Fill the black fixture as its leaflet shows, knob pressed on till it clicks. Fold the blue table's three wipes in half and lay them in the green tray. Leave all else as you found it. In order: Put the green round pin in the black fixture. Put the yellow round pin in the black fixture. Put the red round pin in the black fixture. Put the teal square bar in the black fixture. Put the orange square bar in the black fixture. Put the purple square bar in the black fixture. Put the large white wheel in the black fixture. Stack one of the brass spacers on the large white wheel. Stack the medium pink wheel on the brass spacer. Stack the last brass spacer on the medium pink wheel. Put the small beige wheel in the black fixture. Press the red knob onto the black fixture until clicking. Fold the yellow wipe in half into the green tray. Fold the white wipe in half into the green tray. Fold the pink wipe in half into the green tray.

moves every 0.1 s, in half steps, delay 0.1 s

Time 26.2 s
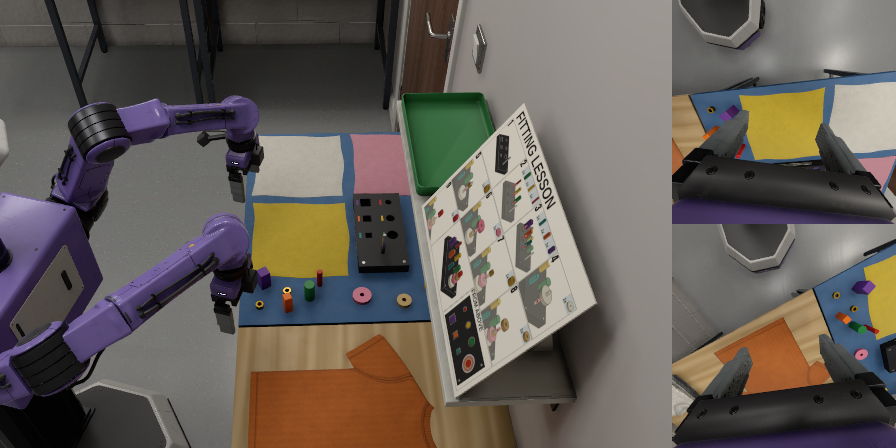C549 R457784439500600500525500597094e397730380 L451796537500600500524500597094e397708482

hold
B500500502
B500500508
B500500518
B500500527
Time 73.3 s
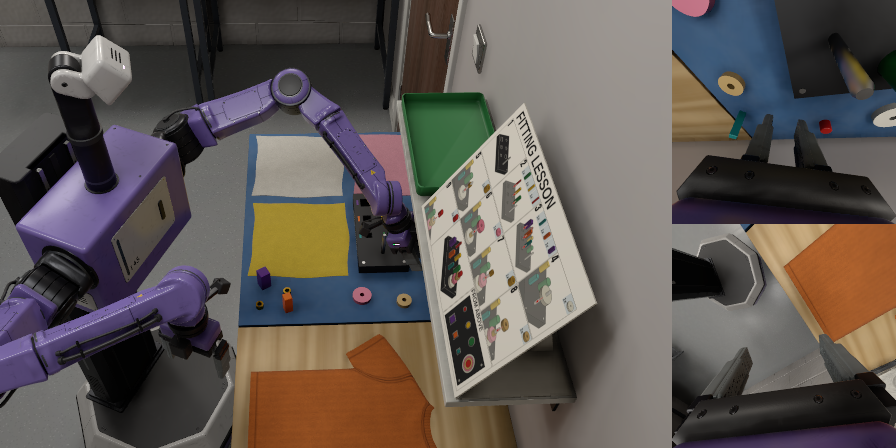C549 R442783409500600500593500462094e367734372 L558830504543589484535500594032e479750570

L504506428500532500500e515522463
L506508429500532500500e516528461
L518514432500526500500e516534451
L532518441498518499500e517538440
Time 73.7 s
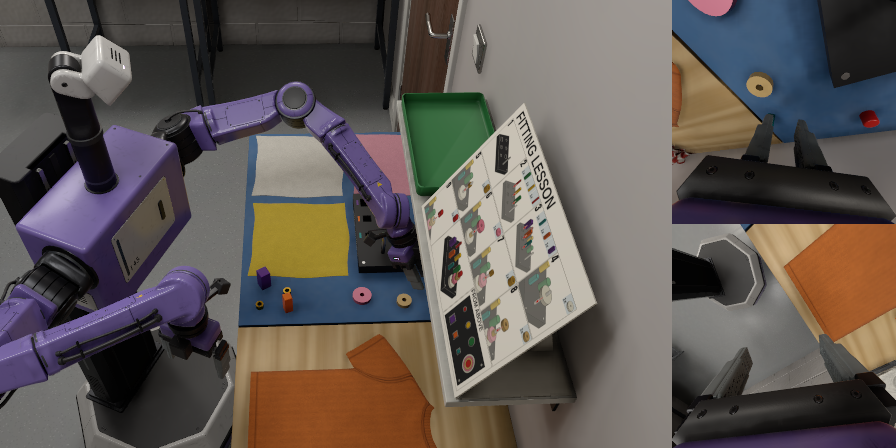C549 R442783409500600500593501462094e367734372 L559831491539589475554500584032e482754563

L540520449e515540435
L542518462e508538442
L533514474501500498500e505530454
L523508486
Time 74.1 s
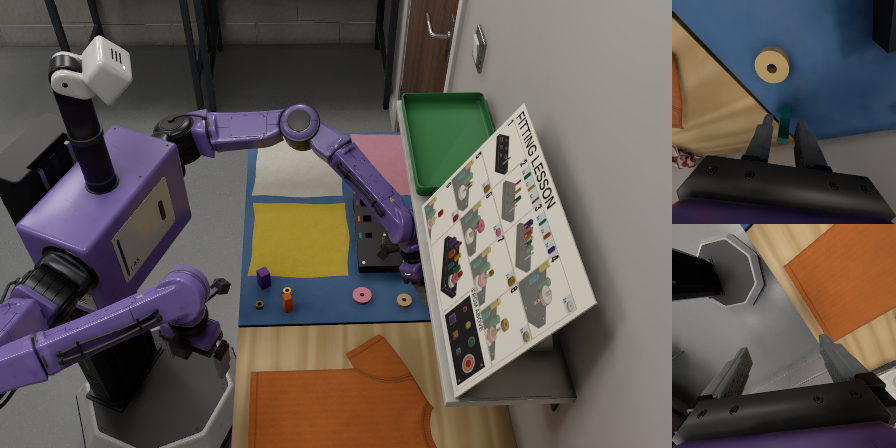C549 R442783409499600500593501462094e367734372 L566835481537589472559501581032e485762552

L510504493
hold
hold
hold
L502500501500500500468
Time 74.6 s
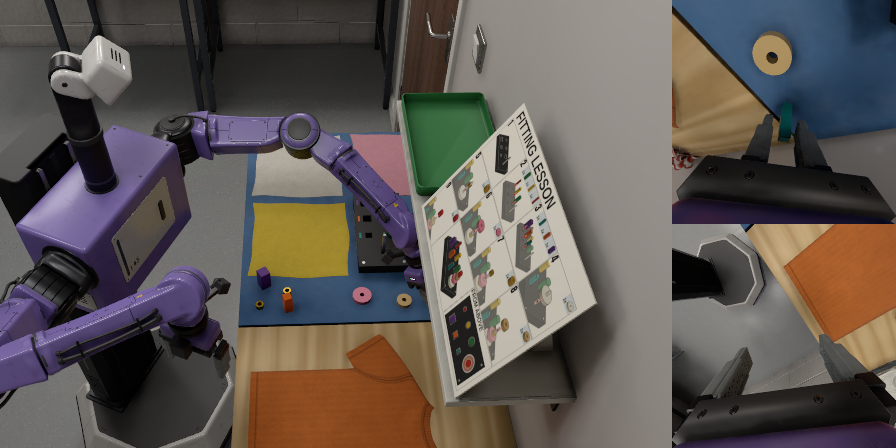C549 R442783409499600500593501462094e367734372 L568836480538588473559500581032e485764547

hold
L500500500
hold
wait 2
L498492501
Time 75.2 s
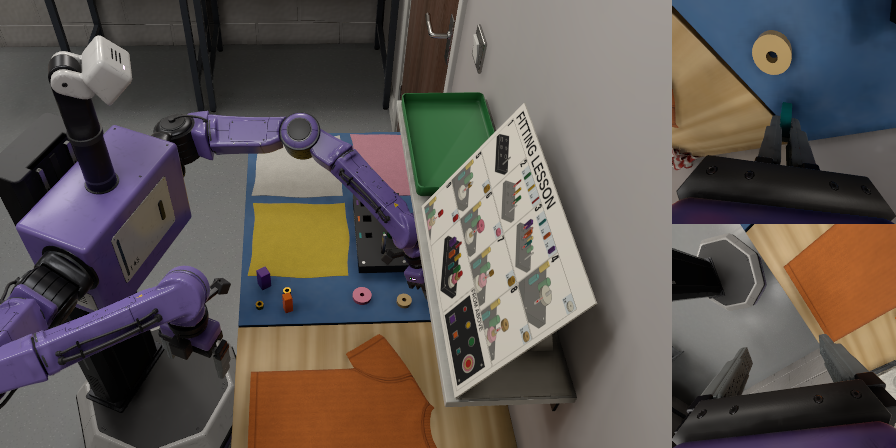C549 R442783409499600500593501462094e367734372 L568836480538588473559500581013e485765547

L495484503
L490472507
L480464511500498500500
L463464520500490500500
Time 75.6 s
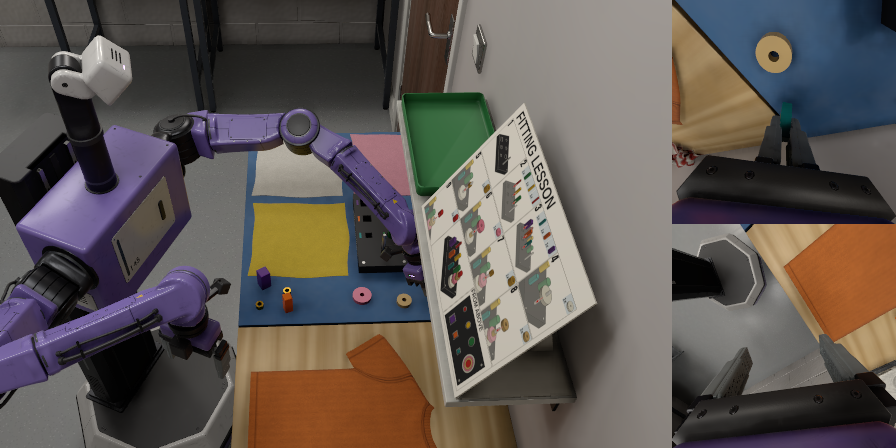C549 R442783409499600500593501462094e367734372 L567832481538588473559500581013e485763549

L442470527500478500500e484442554
L427482535499470502500
L420488537499468502500
L419492541499468502500
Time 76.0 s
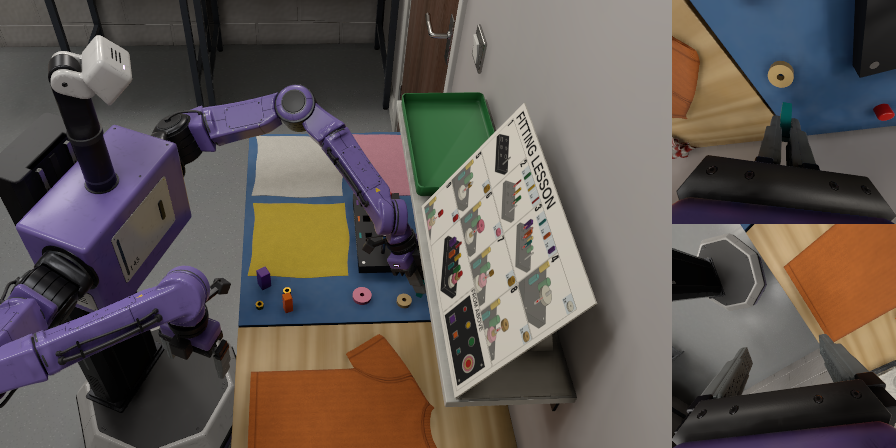C549 R442783409499600500593501462094e367734372 L556827486542588478547500588013e483753558

L418494545502466501500e472446538
L419496549501466502500
L422500554501466502500
L423500557499466502500
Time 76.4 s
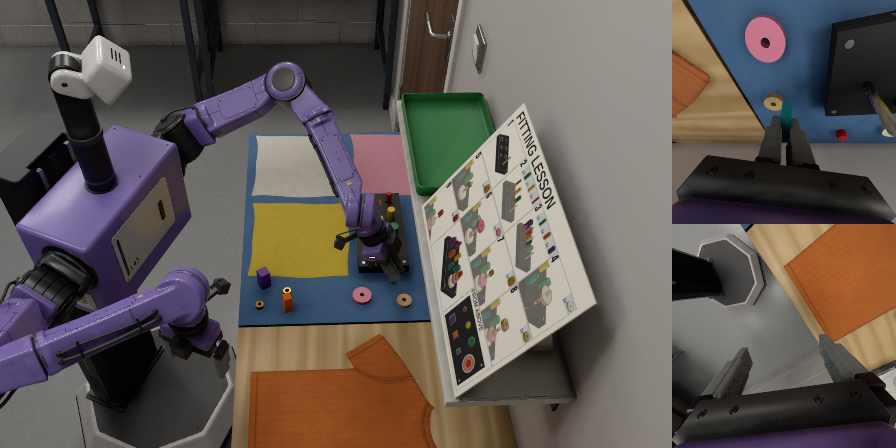C549 R442783409499600500593501462094e367734372 L541826494545588487528500596013e478742565

L425500559500466500500e470468537
L433500566502470501500
L447502574502472501500
L465502584502478501500
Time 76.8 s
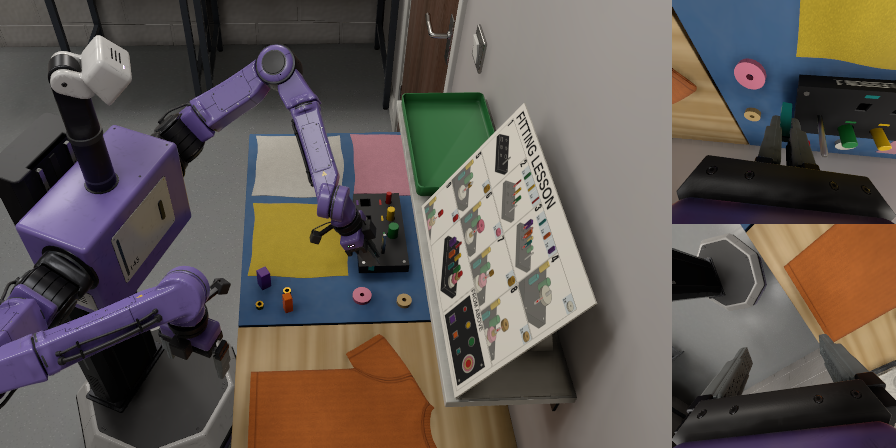C549 R442783409499600500593501462094e367734372 L528826506547588496508500600013e472736573

L480502590502482501500
L492502591501486502500e467518572
L504504588499488502500
L513506577500492500500
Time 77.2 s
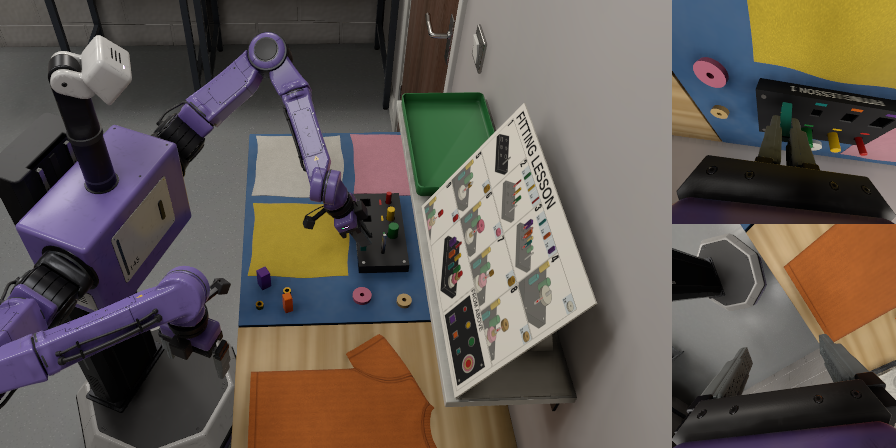C549 R442783409499600500593501462094e367734372 L525826522546589501497500600013e466736584

L520506562
L519504541
L514502525
L507502512
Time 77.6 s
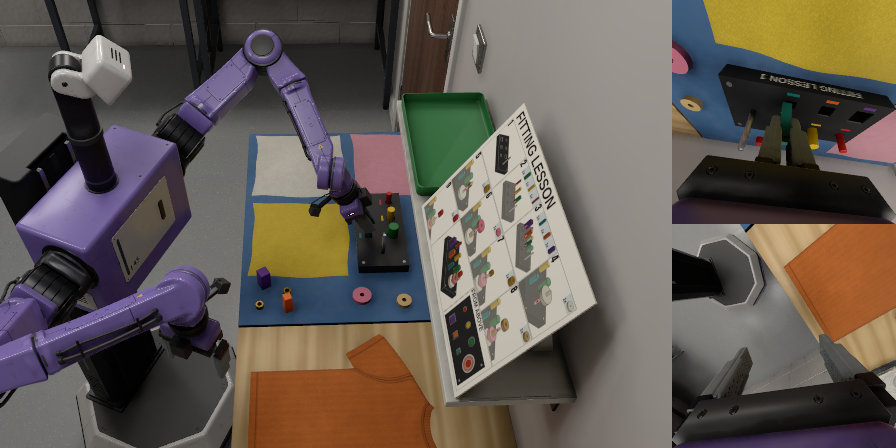C549 R442783409499600500593501462094e367734372 L528827532547588502495501600013e462740593

hold
L501500502
hold
hold
hold
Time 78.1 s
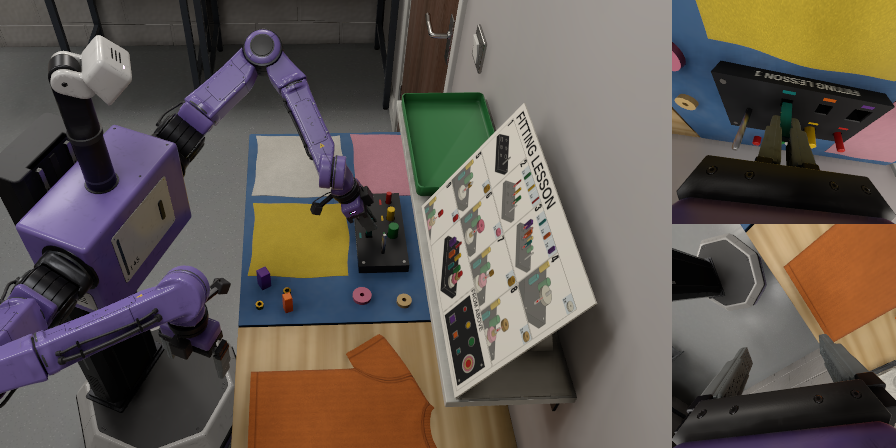C549 R442783409499600500593501462094e367734372 L529827534547588502495500600013e461741594

L500502500
L501506498
L501510498
L500512500
L500512500
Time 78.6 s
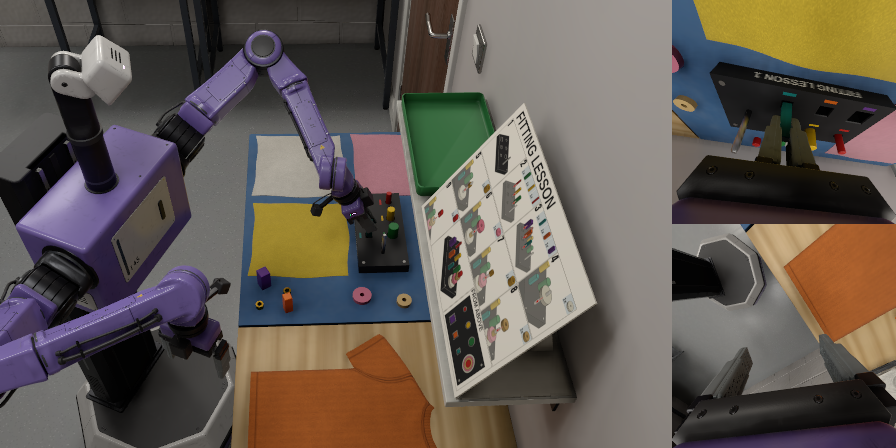C549 R442783409499600500593501462094e367734372 L529829533547588502495500600013e462741594

L500512500
L500512500
L500512500
L500510500e504508501
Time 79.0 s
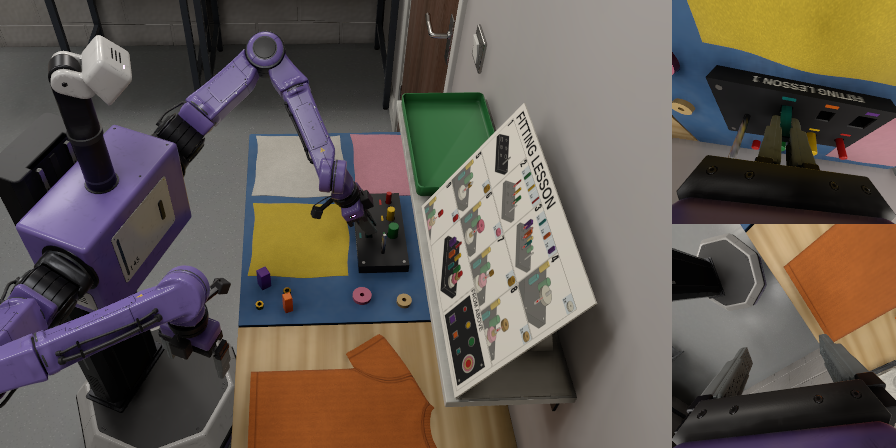C549 R442783409499600500593501462094e367734372 L529831533547588502495500600013e463741593

L500510500e504508501
L500510500e504508499
L499512502
L500508500
